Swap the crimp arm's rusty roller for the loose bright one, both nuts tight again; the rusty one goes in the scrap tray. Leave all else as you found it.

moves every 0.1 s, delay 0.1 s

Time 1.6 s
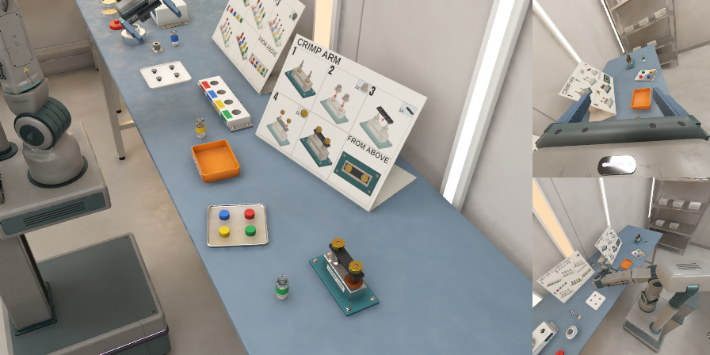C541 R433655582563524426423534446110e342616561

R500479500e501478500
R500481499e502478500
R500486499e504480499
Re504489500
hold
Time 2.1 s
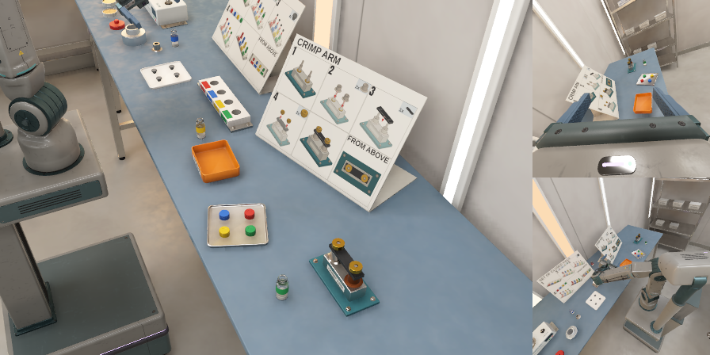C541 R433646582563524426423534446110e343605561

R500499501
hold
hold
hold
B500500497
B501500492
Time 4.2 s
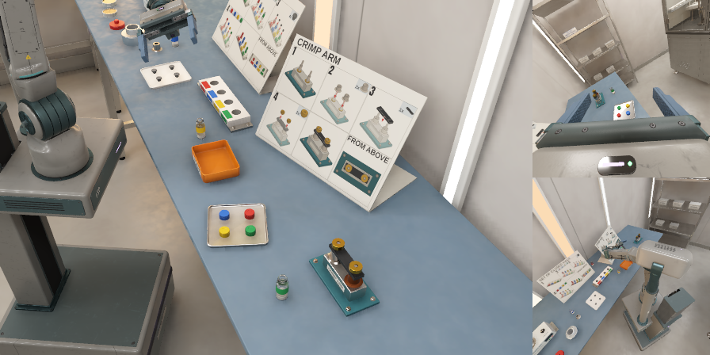C541 R446646526512524404406534496110e359604557

B508499412
B508499411
B508499411
B508499412
B507499413
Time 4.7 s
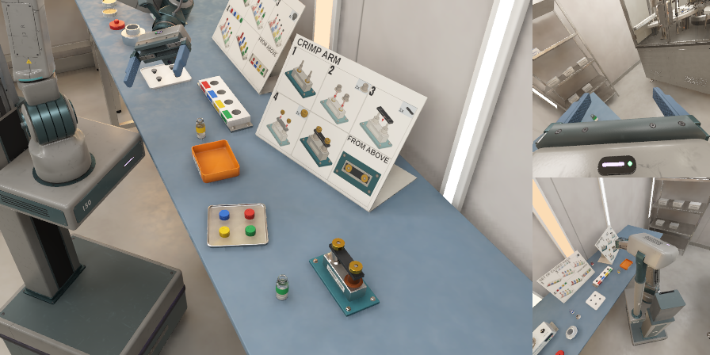C541 R440646497484524404409534523110e365604553

B507499414
B507499416
B508499419
B507499422
B507499426
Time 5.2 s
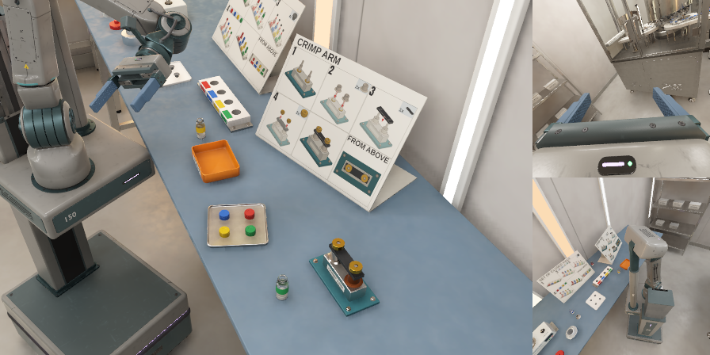C541 R425646470456524413420534550110e371604546

B506499430
B506499435
B505499440
B504499446
B504499452
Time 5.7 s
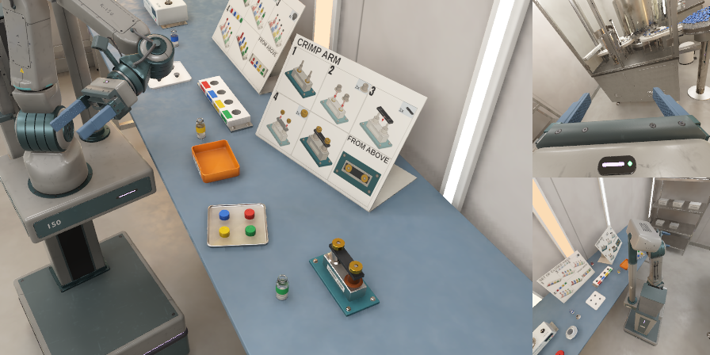C541 R408646452437524427435534568110e373604539

B504499458
R501500500 B503499464
B502499470
B502499477
B502499484
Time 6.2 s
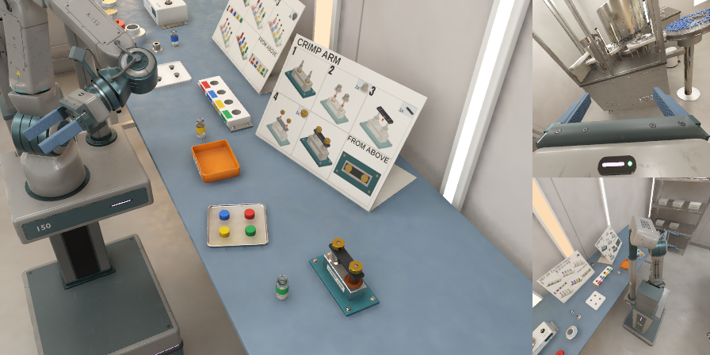C541 R396646445427524436444534576110e374604534

R501500500 B501499491
B502499497
B508499500
B519499501
B530500503
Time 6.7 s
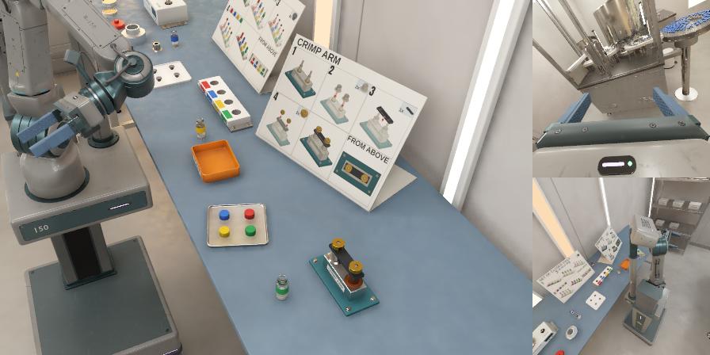C541 R395646442425524438447534577110e374604532

B540500506
B549500507
B557500505
B563501506
B567501506
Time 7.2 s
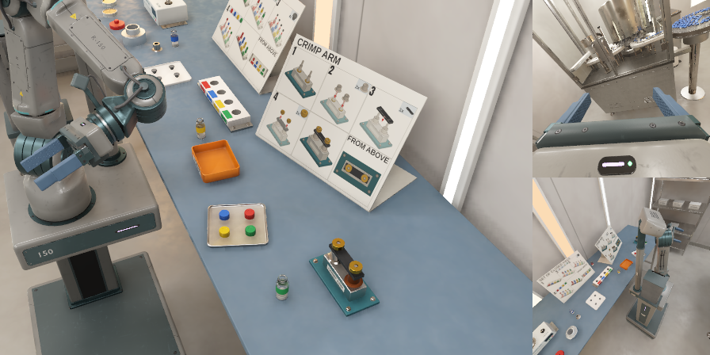C541 R404646419425524438447534578110e383604512

B569501505
B570501503
B569501502
B566501502
B561501501
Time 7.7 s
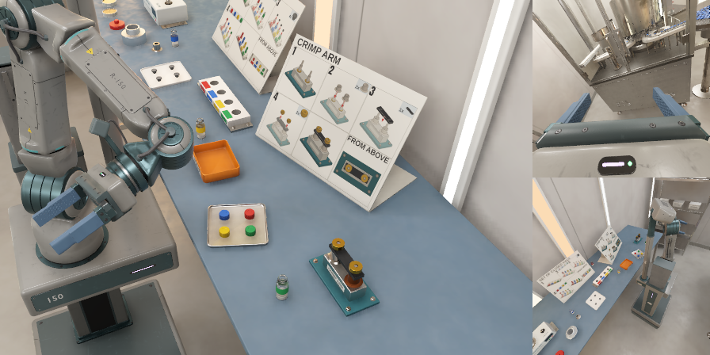C541 R420646386426524438446534577110e398604479

B555501501
B548501500
B539501499
B529501498
B518501498
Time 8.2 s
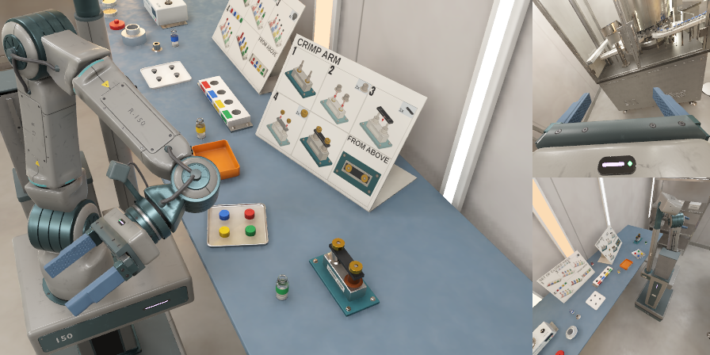C541 R431646363426524437446534577110e410604454

hold
hold
hold
hold
hold
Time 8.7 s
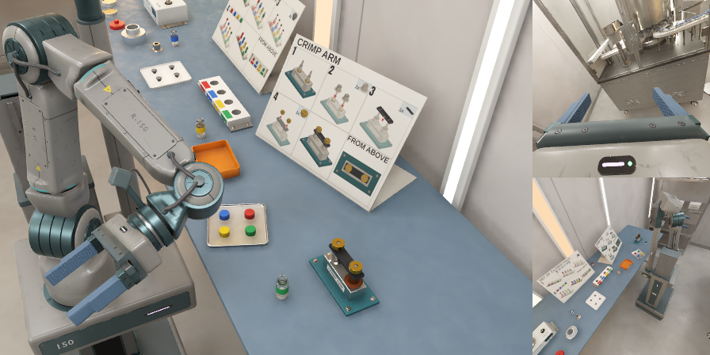C541 R432646360426524438446534577110e411604450

hold
R523501502499502485460 B500500500
R546503504498505471460
R556505507497508464460
R555507511496511463469
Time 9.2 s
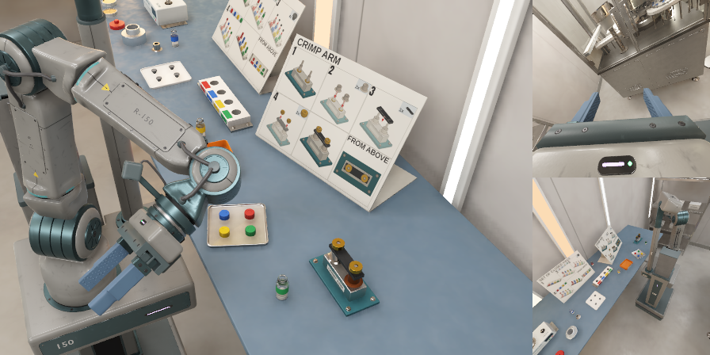C541 R444647362432542440460548578068e410603442

R553510518494515462500
R550515524493519462500
R547520532492524462500
R544522537491528463500e510503489
R543523539493530464500e510503493
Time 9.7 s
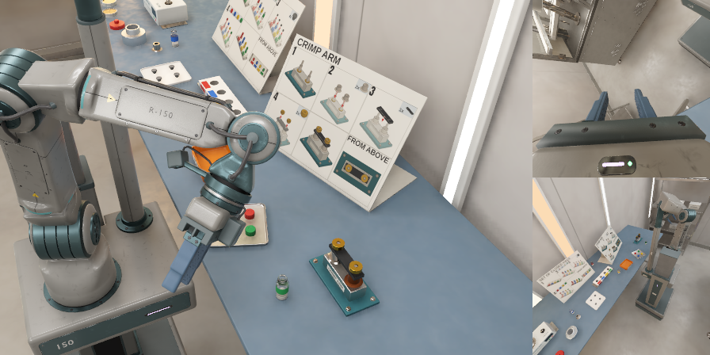C541 R471654373455574451526564572046e411605421

R543523539495532464500e509502497
R544523540497534465500
R544523540499536466500
R544524540502537468500
R543523540505538469500
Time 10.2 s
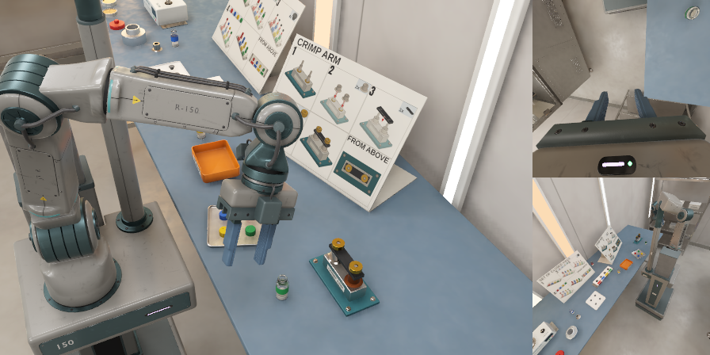C541 R494666394481591464591530529046e416607419

R544522540507538470500e509502498
R544521540509539472500
R544521540512539473500
R544521540514539475500
R543520540517539477500
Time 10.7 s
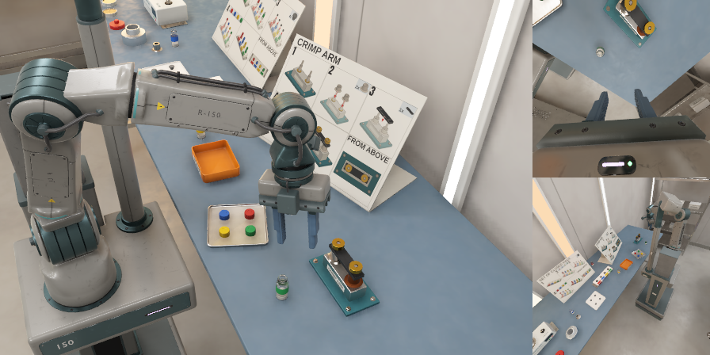C541 R517678414511598482591482462046e422608418

R542521539519539479500e516505499
R537521536518538485500
R530521531517534492500e525508504
R520519523512526500500e526507511
R511516514508519506500e523505522
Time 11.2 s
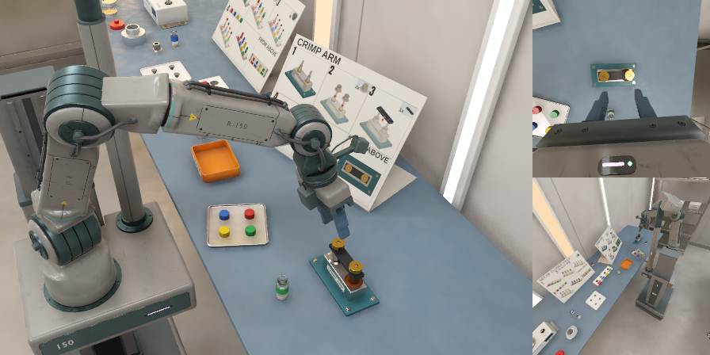C541 R536688433530595497541484410046e433611419

R505515510505516509500e522503532
R504514509504515509500e521504537
R503513508503514511500e523507538
R501513506502513513500e525512539
R500514506501513513500e527515539
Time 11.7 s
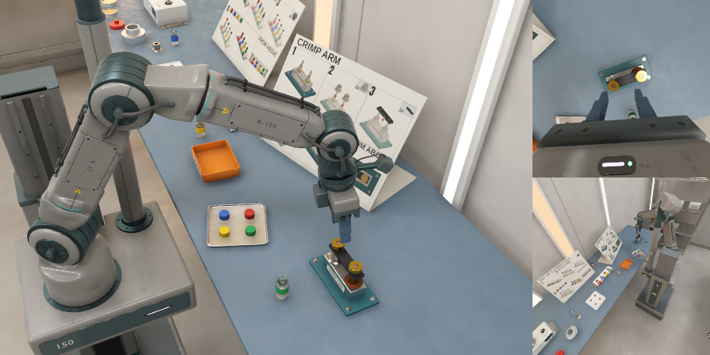C541 R538696438512599500516498401046e445614434

R500510506500511511500e522514532
Re512508517
R500501499
hold
hold
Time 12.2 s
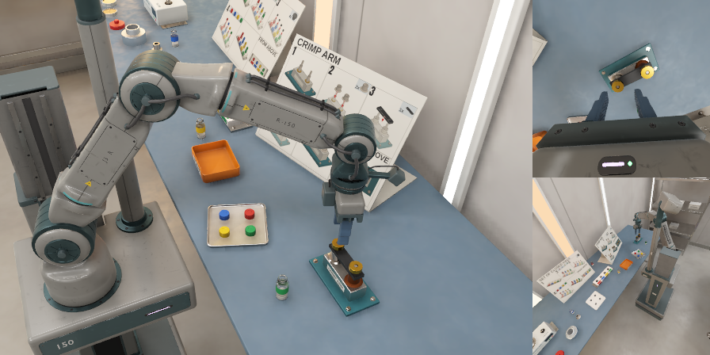C541 R539699440500600500504500400046e454619447

hold
R499516504
R499532507
R500532506
R500521502
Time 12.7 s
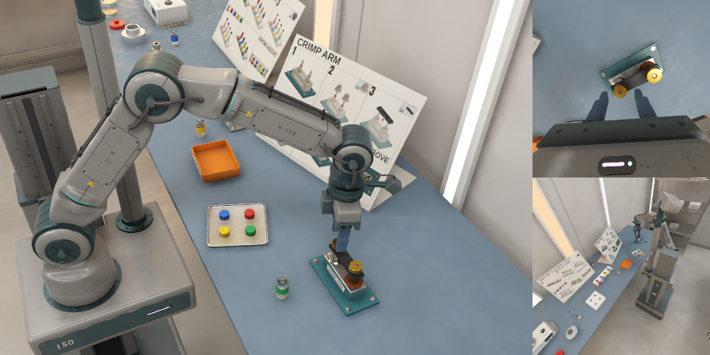C541 R539708442500600500504500400046e455620447

R499510500
hold
hold
R499499500500501500460
R500499500500501500460
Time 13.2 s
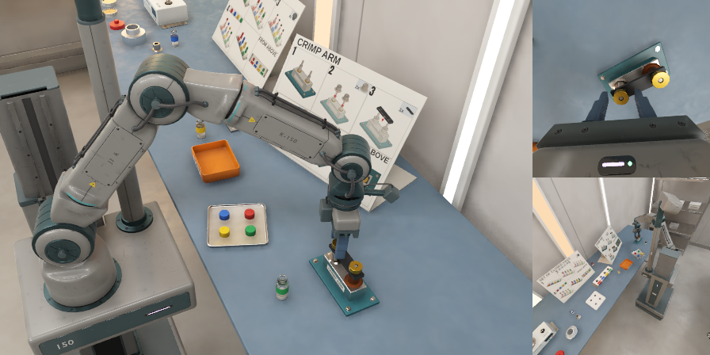C541 R539711442500600500504500400046e457621448

R500500500500500500460
hold
hold
hold
R500499500500500500463
hold
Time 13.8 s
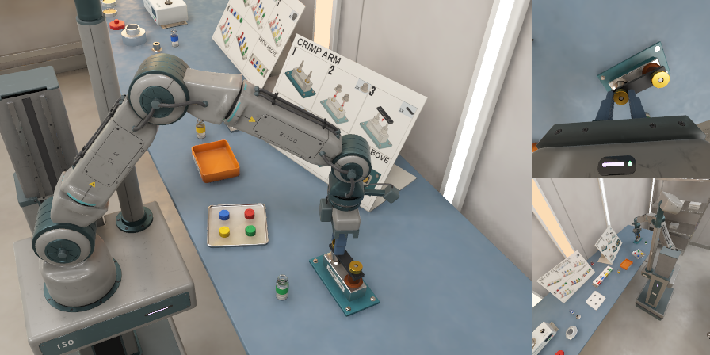C541 R539711442500600500504500400024e457621448

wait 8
R500498500501475500500
R500498500501450500500
R500498500501439500500
R500498500501439500500
R500498500502438500500
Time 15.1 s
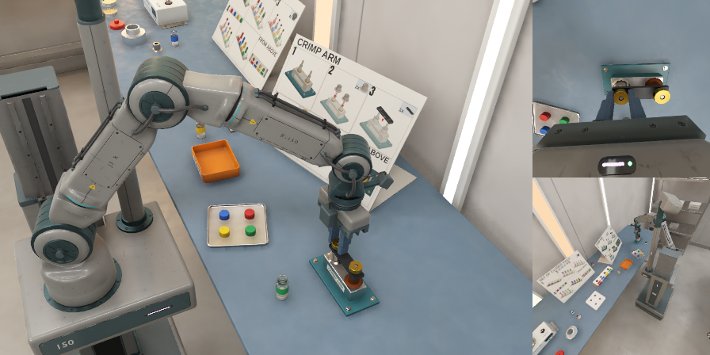C541 R539711442500600499557499418024e457621444

R500498500502438500500
R500498500502438500500
R499498501501438500500
R499498501501438500500
R499497501501438500500
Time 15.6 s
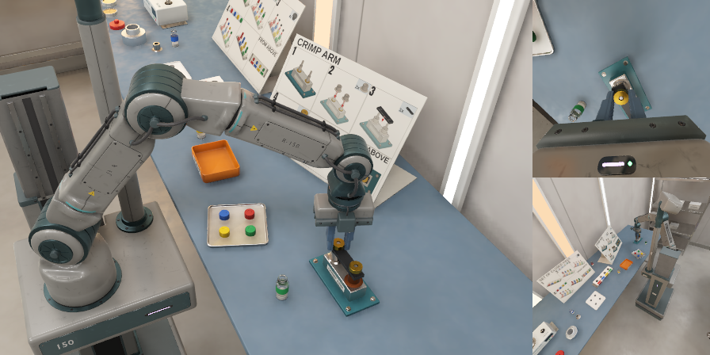C541 R539712442500600499596500526024e457621436

R499497501501438500500
R499497501501438500500
R499497501501438501500
R499497501501438501500
R499497501501438500500
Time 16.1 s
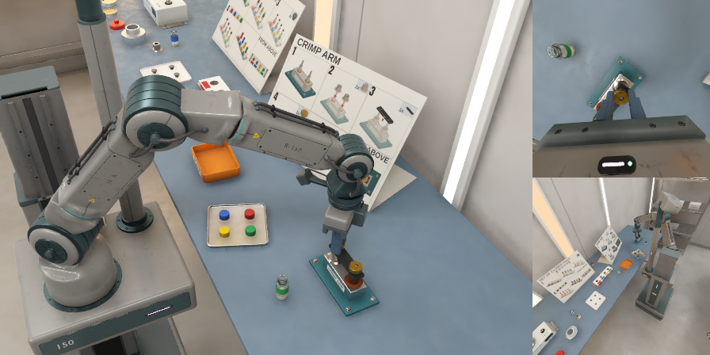C541 R539712442500600499529501596024e457622430

R499497500501438500500
R499497500501438500500
R499496500501438500500
R499496501502438500500
R499496501502438500500
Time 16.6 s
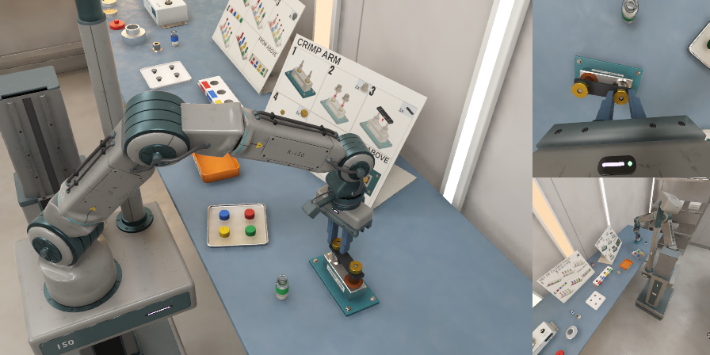C541 R539712442500600499426501568024e458624422

R499496501501438500500
R499496501501438500500
R500496501501438500500
R500496501501438500500
R500495501501438500500
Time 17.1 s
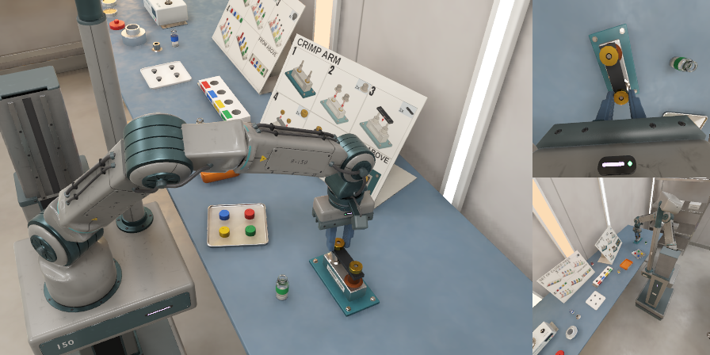C541 R539712442500600499407500463024e459628413

R500495501501438500500
R500495501501438499500
R500495501501442499500
R500495501501463499500
R500495501501486500500
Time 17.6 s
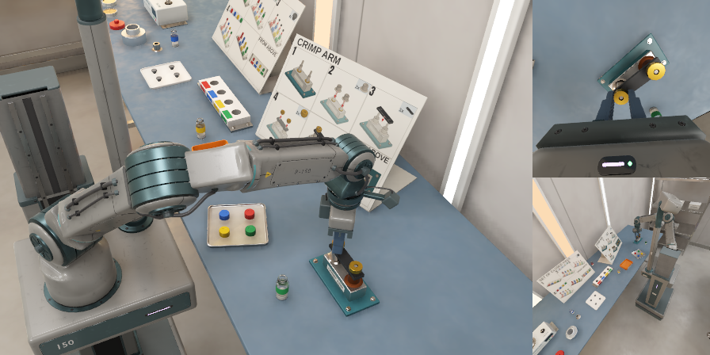C541 R538712442500600499491499400024e461634404

hold
hold
R500495501501500499512
hold
hold
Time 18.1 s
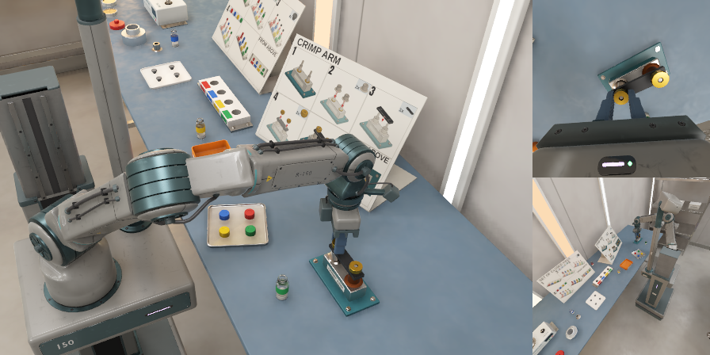C541 R539711442501600500504500400036e461634403

R500501500500501501500
R500501500500505501500
R499501500500525501500
R499501500500547500500
R500500500499559500500
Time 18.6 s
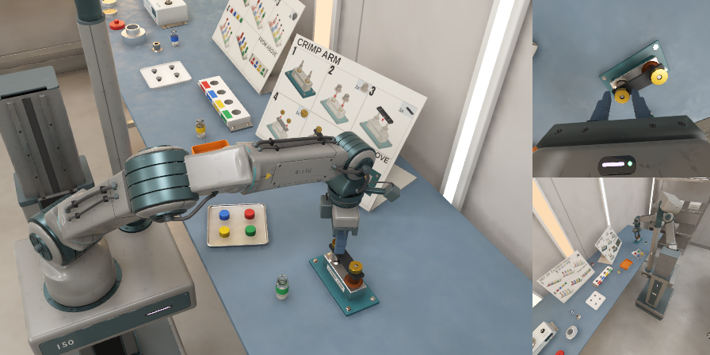C541 R539711442500600500490500401036e461634404

R500500500499562501500
R500500500500562501500
R499500499500562500500
R499500499499562500500
R500500500499562501500
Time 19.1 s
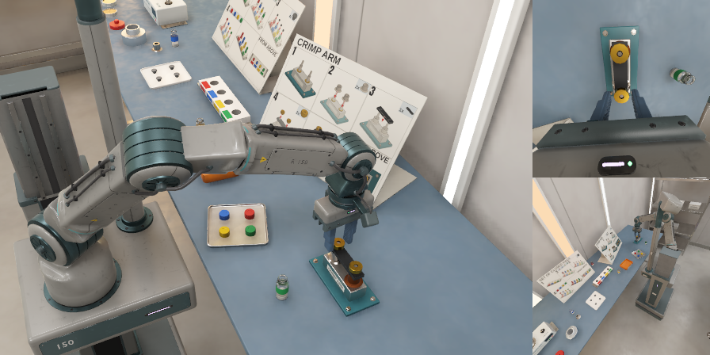C541 R539711442500600500407500464036e459627414

R501500500499562501500
R500500500499562500500
R499500500499562500500
R499500500500562500500
R500500500500562500500
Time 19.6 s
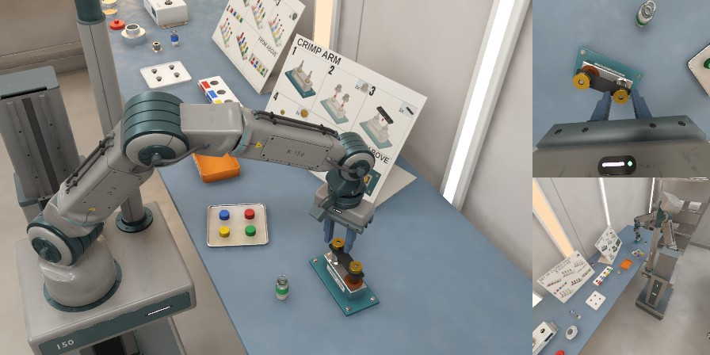C541 R539711442500600500427500569036e458624423

R499500500500561500500
R500500500499561501500
R500500500499562501500
R500500500499562500500
R499500500499562500500
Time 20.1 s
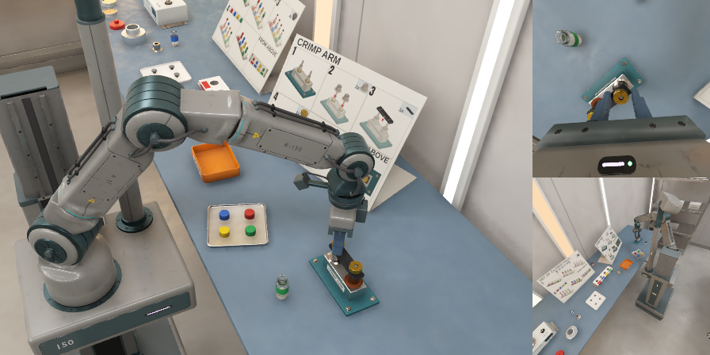C541 R539711442500600500530500595036e457622431

R499500500500562500500
R500500499500562500500
R500500499499562500500
R500500500499562500500
R500500500499562500500
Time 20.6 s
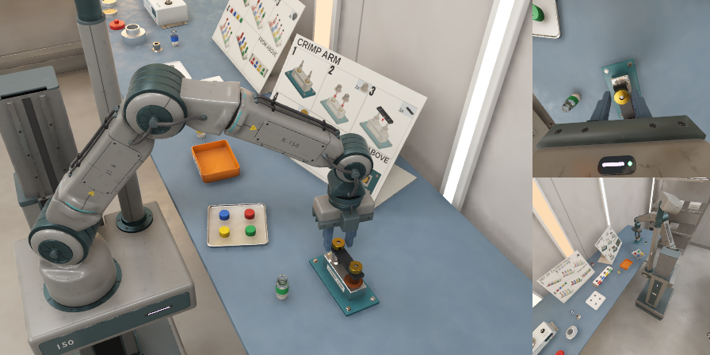C541 R539711442500600500599500514036e457621438

R500500500499562500500
R500500500499562500500
R500500500500561500500
R499500499500561500500
R499500499499558500500
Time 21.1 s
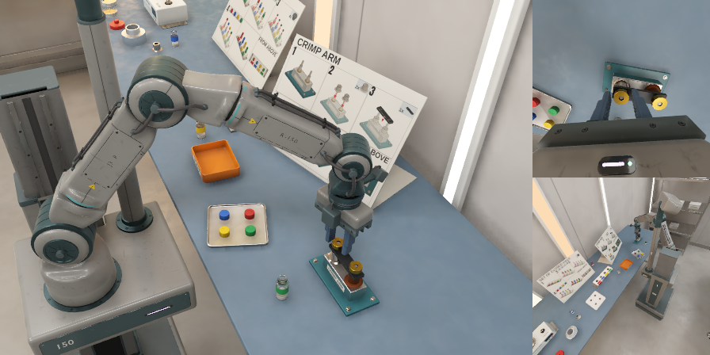C541 R539711442500600500556500417036e457621446

R500500500499537500500
R500499500500514500464
hold
R500500499500500500500
hold
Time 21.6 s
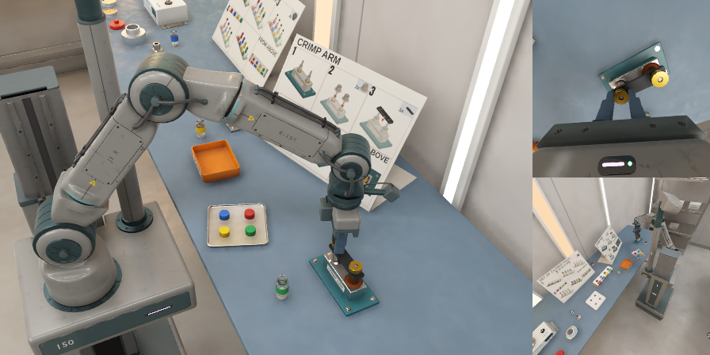C541 R539711442500600500504500400024e457621449

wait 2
R500500500500475500500
R500499500500450500500
R500499500501439500500
R500499500501438500500
R500499500501438500500
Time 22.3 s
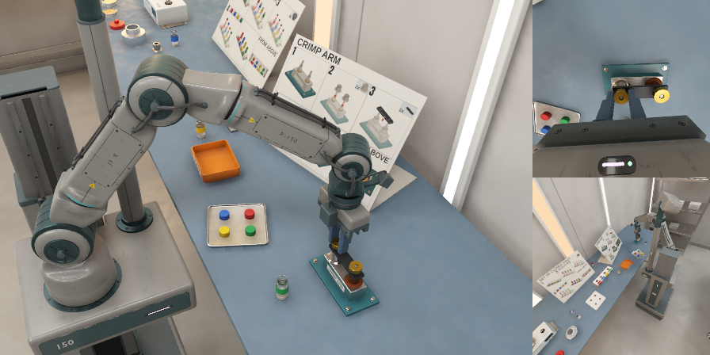C541 R539711442500600500557500418024e457621446

R499499500501438500500
R499499500501438500500
R499499500502438500500
R499499500502438501500
R499499500501438501500
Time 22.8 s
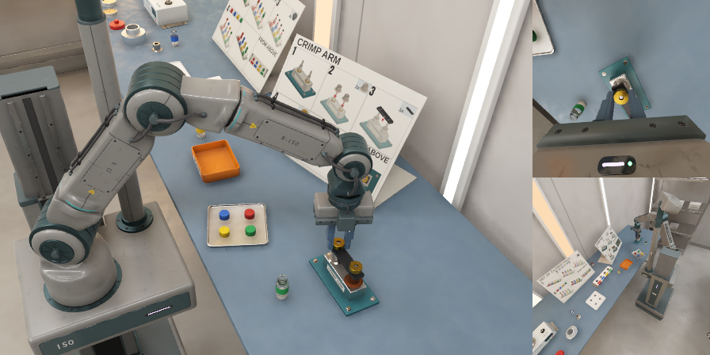C541 R539711442501600499599499516024e456621438

R499499500501438500500
R499499500501438500500
R499498500501438500500
R499498500501438500500
R499498500501438500500
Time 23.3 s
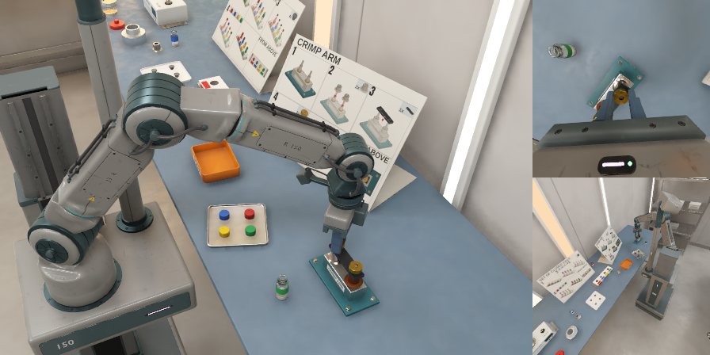C541 R539711442500600499529500596024e457622431

R499498500501438500500
R499498500501438500500
R499498500501438500500
R499498500501438500500
R499498500501438500500
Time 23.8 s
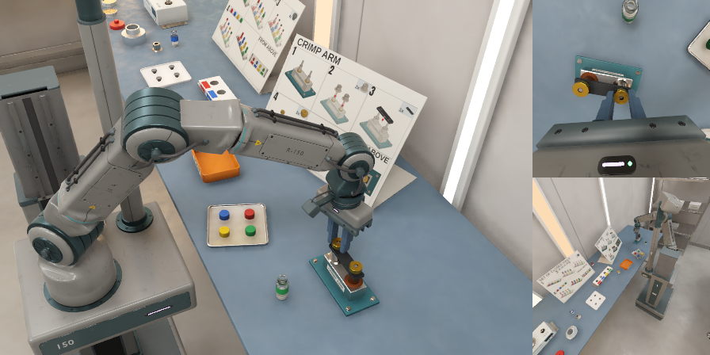C541 R539711442500600499426501567024e457624423

R499497499501438500500
R499497499501438500500
R499497499501439500500
R499497500501439500500
R500497500501438500500
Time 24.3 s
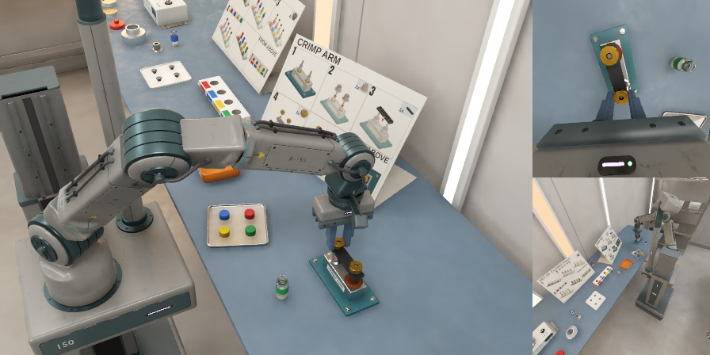C541 R539711442500600500407500463024e458627414

R500496500501438500500
R500496500501438500500
R500496499501442499500
R500496499501463499500
hold
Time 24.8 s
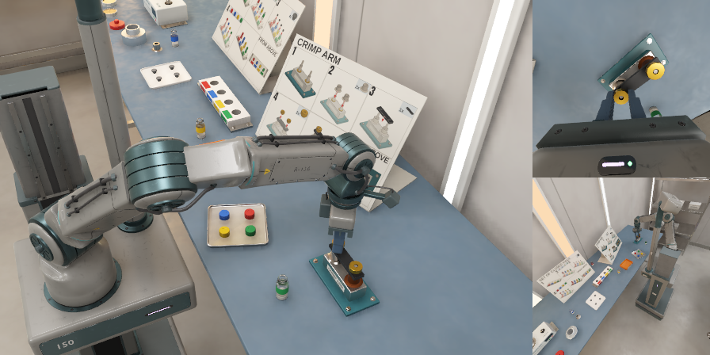C541 R538711442500600500491500400024e460633405

R500496500500498500500
hold
hold
R500496500500500499512
hold
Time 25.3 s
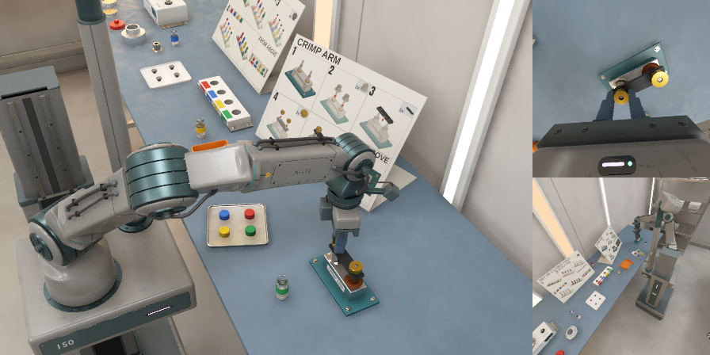C541 R538711442500600500504500400024e461634404

hold
hold
R500501500500505501500
R499501500500525501500
R499501500500548500500
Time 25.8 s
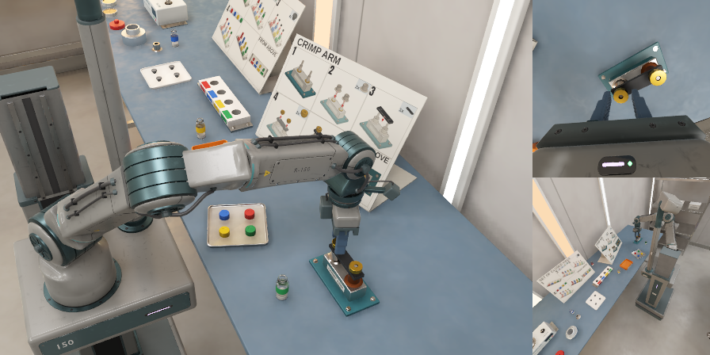C541 R539710442500600500498500400036e460633405

R499501500500559500500
R500500500500562500500
R500500500500562501500
R500500500500562501500
R499500500499562501500
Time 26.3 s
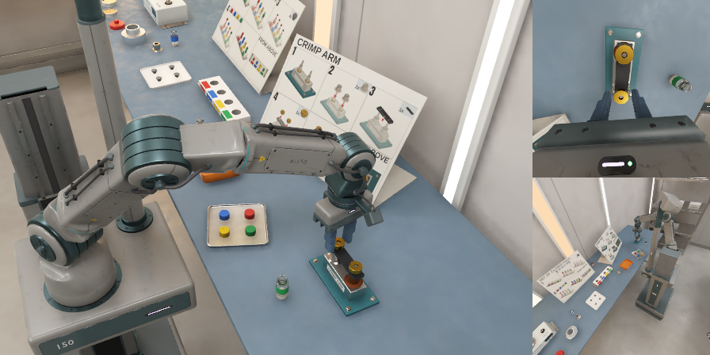C541 R539711442500600500411500454036e459628413

R500499500499562500500
R500500500499562500500
R500500499499562500500
R500500500500561501500
R500500500500561500500
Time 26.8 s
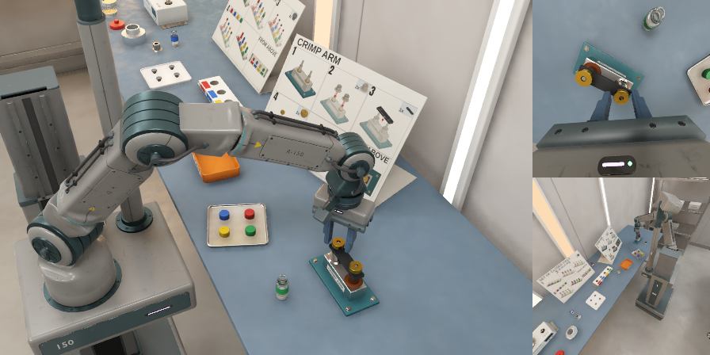C541 R539710442500600500420500560036e457624422

R499500500499562500500
R499500500499562501500
R500500500500562501500
R500500499500562500500
R500500500499562500500
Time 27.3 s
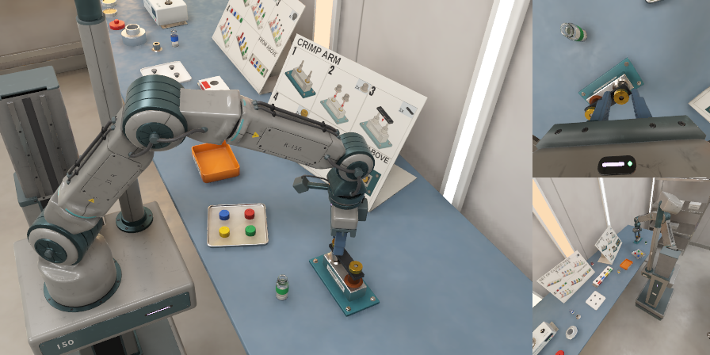C541 R539710442500600500519500598036e457622430

R500500500499562500500
R500500500499562500500
R499500500499562500500
R499500500500562500500
R500500500500562500500
